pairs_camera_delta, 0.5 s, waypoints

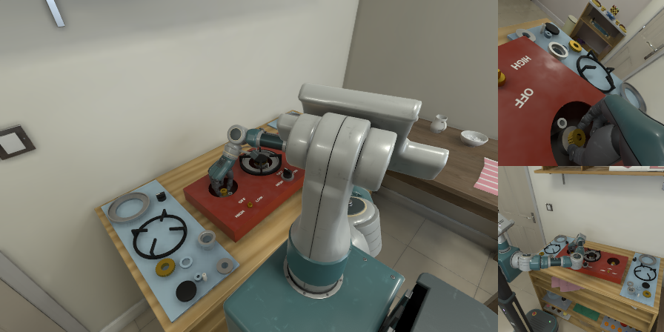R -97 94 957, 3 80 60, -75 42 -52, 14, tips 17 27 124, 15 66 125, 7 45 70, -10 42 62, -22 40 56. Base. Camera 1558, -4 -79 -61

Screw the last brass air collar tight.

position x=+0 y=+0 z=+0 grip=-7 thumb thumb_x=-18 thumb_y=+6 thumb_z=+0 index index_x=+16 index_y=-6 index_z=+0 middle middle_x=+0 middle_y=+0 middle_z=-1 ring ring_x=+0 ring_y=+0 ring_z=+0 little little_x=+0 little_y=+0 little_z=+0 | base forward=+0 left=+0 turn_left=+0.0
